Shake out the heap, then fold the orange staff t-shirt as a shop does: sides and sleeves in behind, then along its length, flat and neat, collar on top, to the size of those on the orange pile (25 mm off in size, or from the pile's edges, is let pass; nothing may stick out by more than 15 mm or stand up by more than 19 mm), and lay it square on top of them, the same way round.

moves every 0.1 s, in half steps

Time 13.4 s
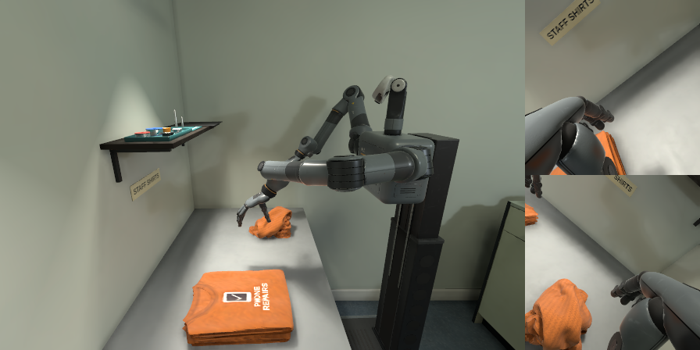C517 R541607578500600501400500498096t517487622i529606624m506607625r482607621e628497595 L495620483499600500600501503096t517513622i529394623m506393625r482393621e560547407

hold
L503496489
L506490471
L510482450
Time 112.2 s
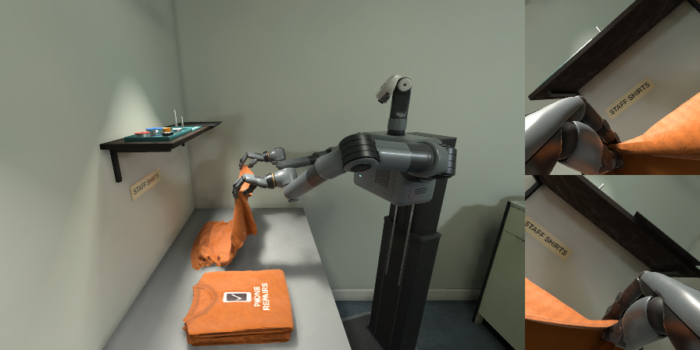C517 R476592583432574498426432498000t516540624i524553625m506551626r487548621e611580611 L479592487432573499573568502000t516462624i524448625m506447626r487453621e571536418

hold
hold
hold
hold
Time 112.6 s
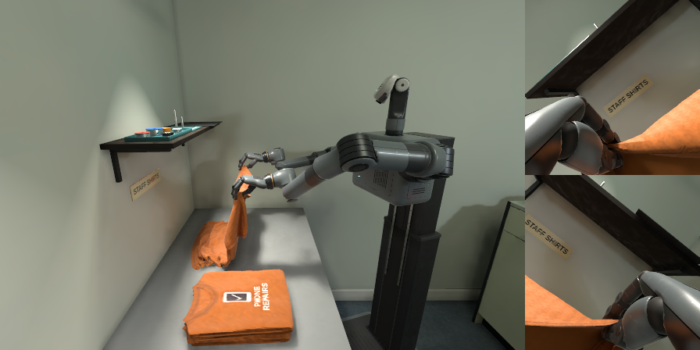C517 R475593583433574498426433498000t516540624i524553625m506551626r487548621e610580611 L478593487433574498574567502000t516462624i524448625m506447626r487453621e571536417

R504498502 L503496501
L499498503
L498498501
hold
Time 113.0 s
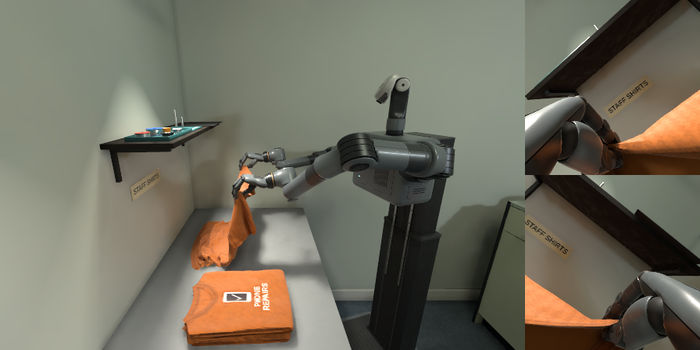C517 R475593584433574498426433498000t516540624i524553625m506551626r487548621e611580611 L478593487433574498574567502000t516462624i524448625m506447626r487453621e571536418

hold
hold
hold
hold
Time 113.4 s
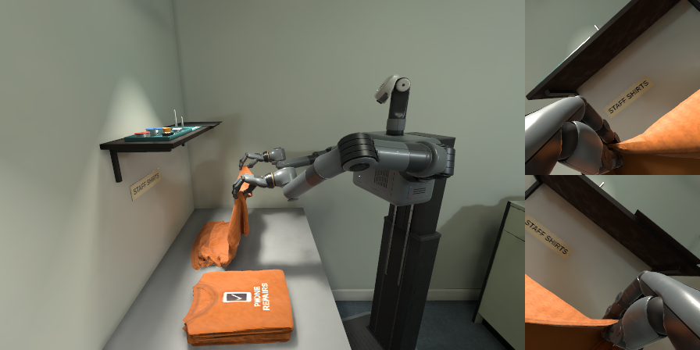C517 R476592584433574498426433498000t516540624i524553625m506551626r487548621e611580611 L478592487433574498574567502000t516462624i524448625m506447626r487453621e571536417

hold
hold
hold
hold
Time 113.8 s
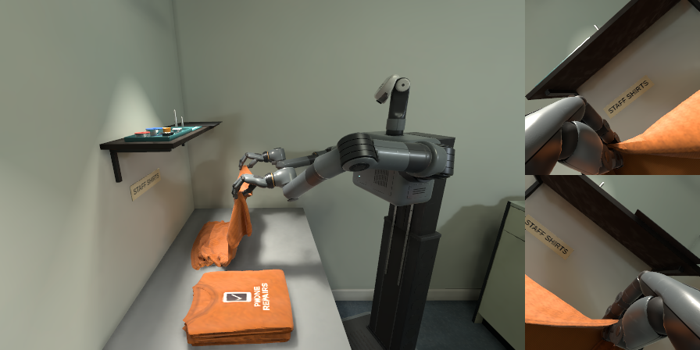C517 R475592584433574498426433498000t516540624i524553625m506551626r487548621e611580611 L478592487433574498574567502000t516462624i524448625m506447626r487453621e571536417

hold
hold
hold
hold
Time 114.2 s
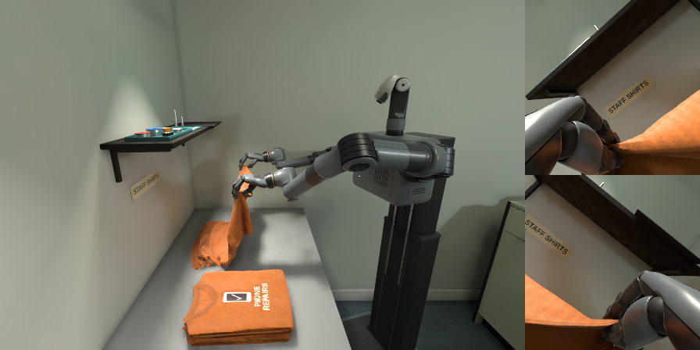C517 R475593584433574498426433498000t516540624i524553625m506551626r487548621e611580611 L478592487433574498574567502000t516462624i524448625m506447626r487453621e571536417

hold
hold
hold
hold
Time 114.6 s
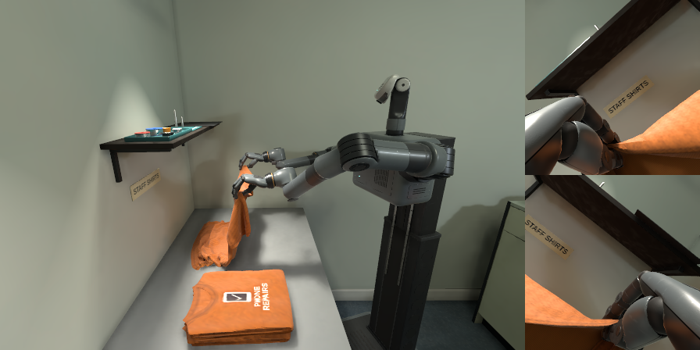C517 R475592584433574498426433498000t516540624i524553625m506551626r487548621e611580611 L478592487433574498574567502000t516462624i524448625m506447626r487453621e571536417

hold
hold
hold
hold
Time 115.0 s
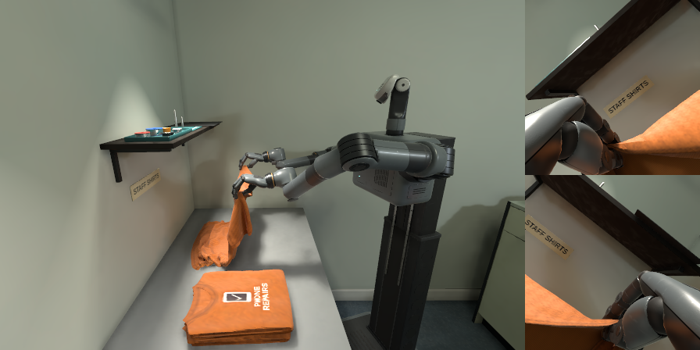C517 R475592584433574498426433498000t516540624i524553625m506551626r487548621e611580611 L478592487433574498574567502000t516462624i524448625m506447626r487453621e571536417

hold
hold
hold
hold
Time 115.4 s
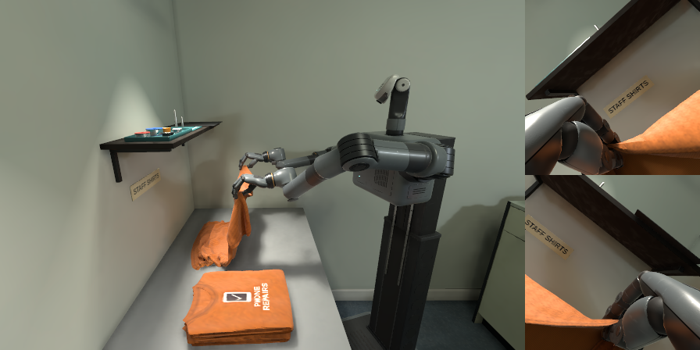C517 R475593584433574498426433498000t516540624i524553625m506551626r487548621e611580611 L478592487433574498574567502000t516462624i524448625m506447626r487453621e571536417

hold
hold
hold
hold
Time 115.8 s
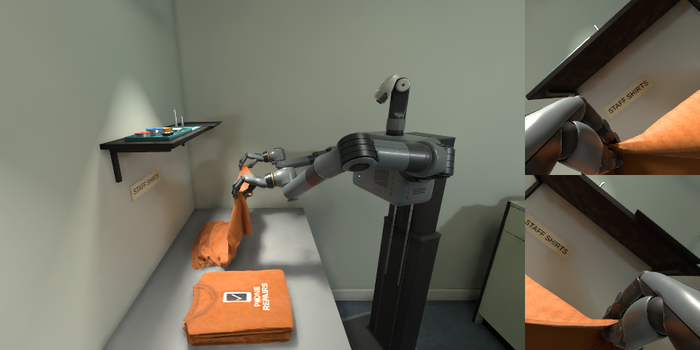C517 R475592584433574498426433498000t516540624i524553625m506551626r487548621e611580611 L478592487433574498574567502000t516462624i524448625m506447626r487453621e571536417

hold
hold
hold
hold
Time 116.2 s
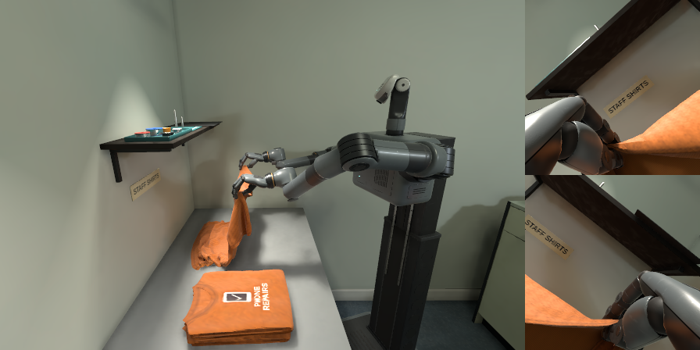C517 R475592584433574498426433498000t516540624i524553625m506551626r487548621e611580611 L478592487433574498574567502000t516462624i524448625m506447626r487453621e571536417

hold
hold
R516498500501500497500 L516500500
R532498500501500495500 L533500502500500496500
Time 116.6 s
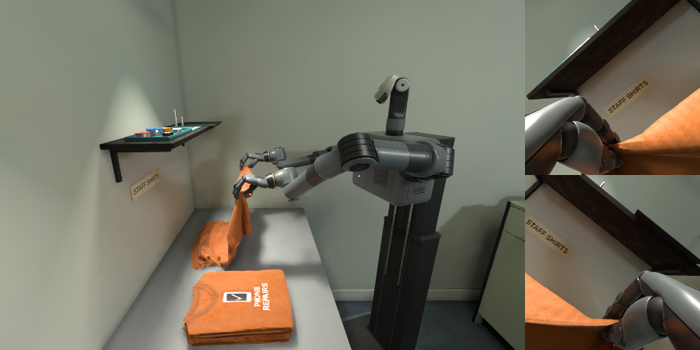C517 R477593584434575498425434498000t516540624i524553625m506551626r487548621e612579612 L480593487434575498575566502000t516462624i524448625m506447626r487453621e571535417

R550500499500500493500 L551500500500500493500e508482486
R562500499499500491500 L562500499501500490500e511478482
R563502501500500488500 L564502500500500488500e511482482
R561504502500500488500 L561504502498500489500e510482485
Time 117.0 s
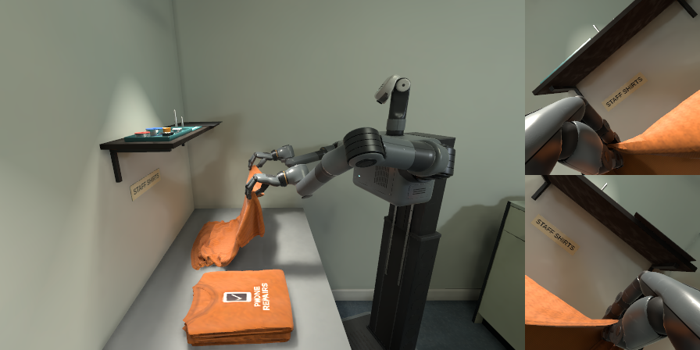C517 R491593584439580499420439498000t516540624i524553625m506551626r487548621e622572614 L493593488439579499579561502000t516462624i524448625m506447626r487453621e573532413

R558506501500500488500 L558506501498500489500e507488489
R556508500500500488500 L556508500500498488500e507490489
R554508501501500490500 L555510503501498490500e506492490
R554508501501500490500 L554510501501500490500e506490494
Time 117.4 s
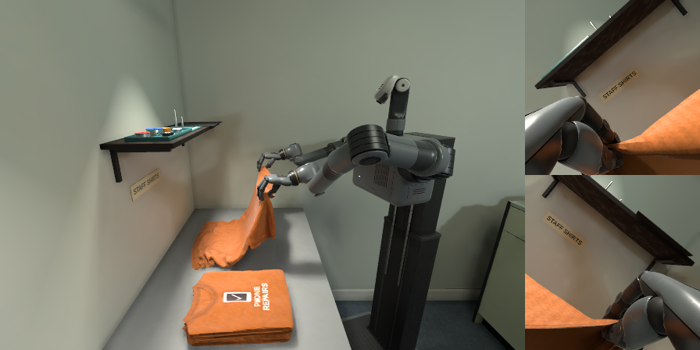C517 R503595584446584499416446498000t516540624i524553625m506551626r487548621e633565614 L506595488445584499584555502000t516462624i524448625m506447626r487453621e575529410

R552512502499500491500e547490489 L554512501499500491500
R549518501500500493500e549506485 L551518500499500494500
R549524501501500495500e548502484 L549524501499500494500
R549532501500500493500 L549530501500500493500
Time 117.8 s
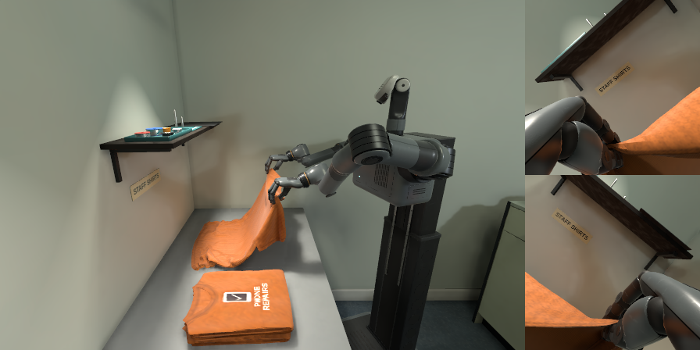C517 R514599584450587499413450498000t516540624i524553625m506551626r487548621e644564611 L517600488450586499586550502000t516462624i524448625m506447626r487453621e575529409

R547538501499500494500 L547536501500500493500
R547540501499500494500e543516475 L547542501500500493500
R543544503500500493500e542524473 L545546502499500494500
R542548501500500493500e539526471 L545550502499500494500
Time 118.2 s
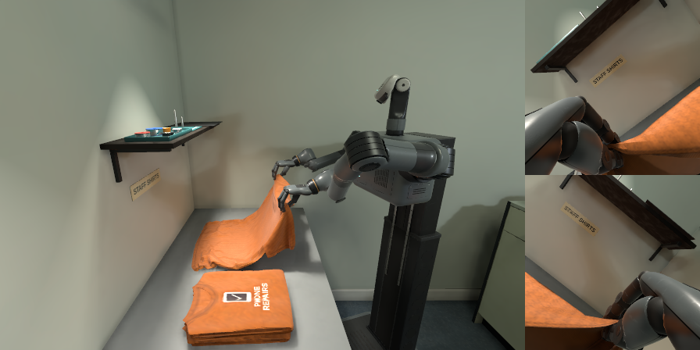C517 R525609585454589499411454498000t516540624i524553625m506551626r487548621e654567605 L527609489454589499589546502000t516462624i524448625m506447626r487453621e574534410

R538548501e534524471 L538546501500500496500
R532544500500500496500e529520474 L532544500501500495500
R525534499e520512482 L525536499500500496500
R518524499500500496500e514508488 L519526501500500496500
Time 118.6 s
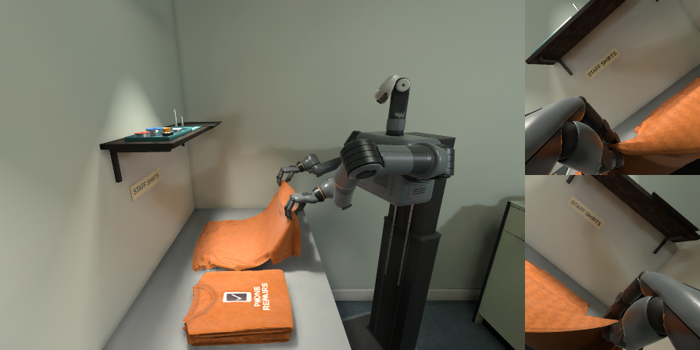C517 R531618585457590499410457498000t516540624i524553625m506551626r487548621e661572600 L534618489457590499590543502000t516462624i524448625m506447626r487453621e572539412

R510514501 L509512499
hold
hold
hold
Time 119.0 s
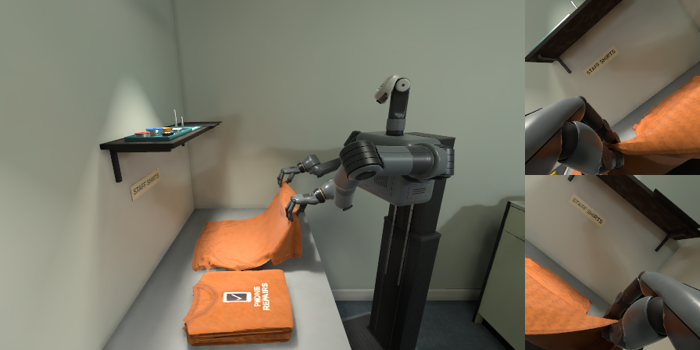C517 R532619585458591499409458498000t516540624i524553625m506551626r487548621e662572599 L535619489458591499590542502000t516462624i524448625m506447626r487453621e572540412

hold
R500500500 L500500500
R497502499 L497502499
R496502500 L497504499
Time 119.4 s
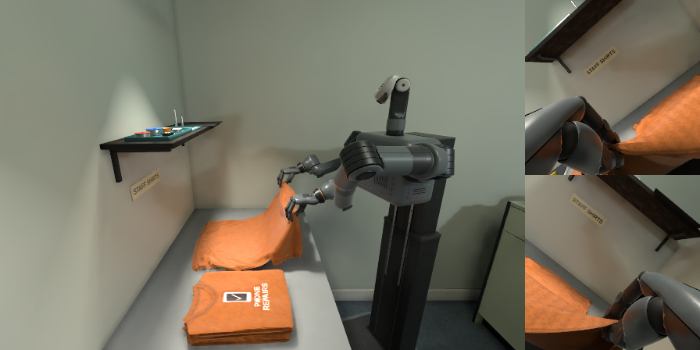C517 R532619585458591499409458498000t516540624i524553625m506551626r487548621e661573599 L534619489457590499590543502000t516462624i524448625m506447626r487453621e572540412

hold
hold
hold
hold
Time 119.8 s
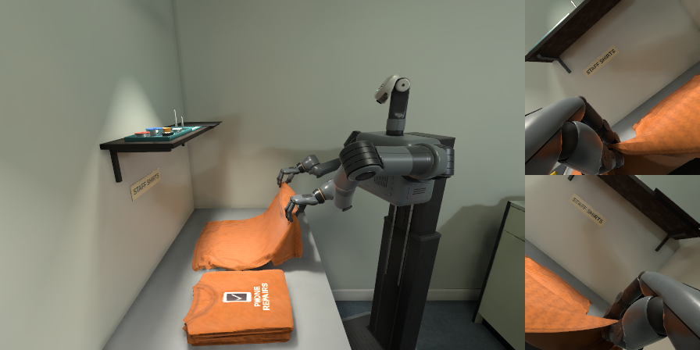C517 R532619585458591499409458498000t516540624i524553625m506551626r487548621e661573599 L534620489458591499590543502000t516462624i524448625m506447626r487453621e572541412

hold
hold
hold
hold
hold
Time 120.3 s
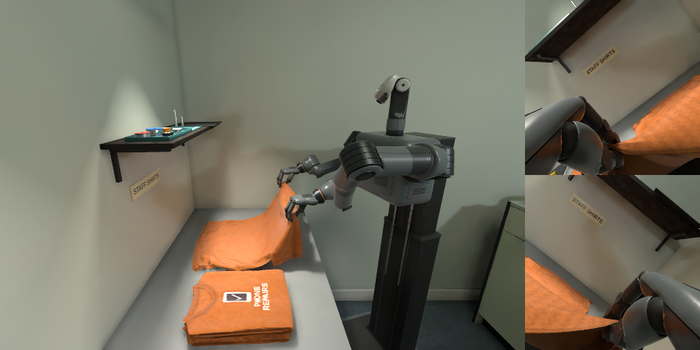C517 R531619585458591499409458498000t516540624i524553625m506551626r487548621e661573599 L534620489458591499590542502000t516462624i524448625m506447626r487453621e572541412

hold
hold
hold
hold
hold
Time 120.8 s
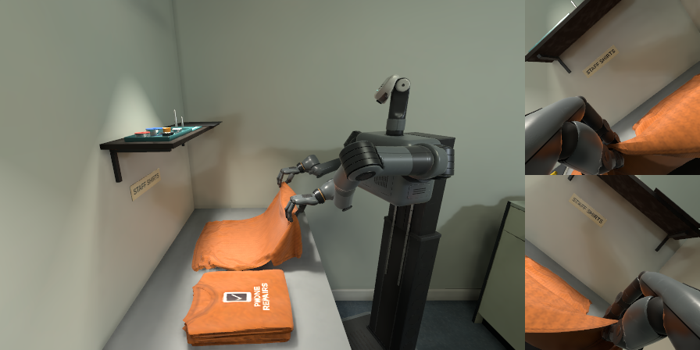C517 R531619585458591499409458498000t516540624i524553625m506551626r487548621e661573599 L534620489458591499590542502000t516462624i524448625m506447626r487453621e572541412

hold
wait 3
R500500500
hold
Re501498497 L500502500e498498504
